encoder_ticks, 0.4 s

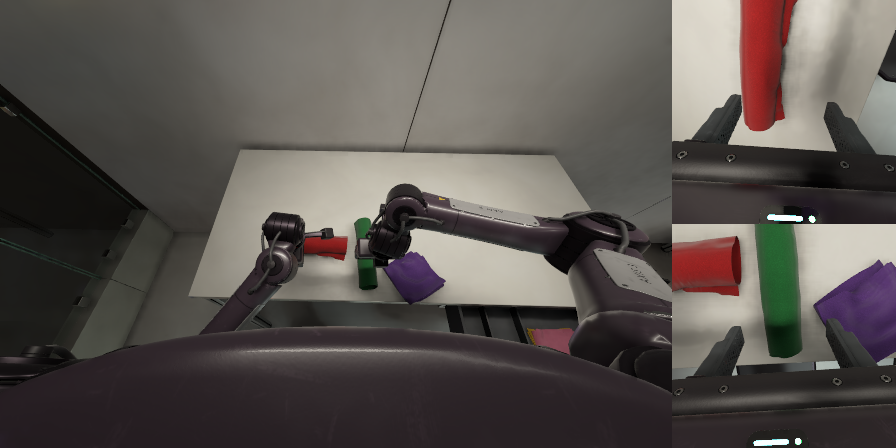R joints 58 39 -84 114 -81 -43 -20, 400 -107 1026, 26 0 -97, 0 -100 0, 84. L joints -2 15 -36 116 31 -93 -83, 421 108 1026, 26 0 -97, -97 0 -26, 85. Torso joints 945. Base. Head 0 58. Camera 126 3 1641, 53 0 -85, 0 -100 0
2708,2487,1097,3345,1125,1563,1820,84,2022,2222,1641,3367,2405,986,1104,85,945,0,0,2048,2048,2709

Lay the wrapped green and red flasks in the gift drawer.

2708,2490,1098,3347,1127,1563,1818,84,2024,2224,1638,3368,2405,985,1107,85,945,5,14,2048,2048,2708
